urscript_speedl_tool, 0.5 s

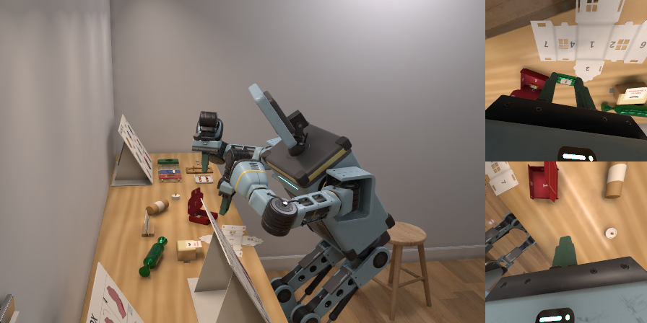R -141 625 2033, -5 97 -24, -98 0 20, 0. L -46 691 1744, -21 97 11, -30 4 -95, 34. Base. Camera 789, 1 28 96, 100 -3 0

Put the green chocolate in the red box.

speedl(in_tool([0.000, 0.000, 0.000, 0.00, 0.00, 0.00]), a=5) # right
rq_move(255) # right
speedl(in_tool([-0.177, -0.151, 0.109, 0.00, -0.01, 0.28]), a=5) # left
rq_move(184) # left
set_base([0.000, 0.000, 0.000])
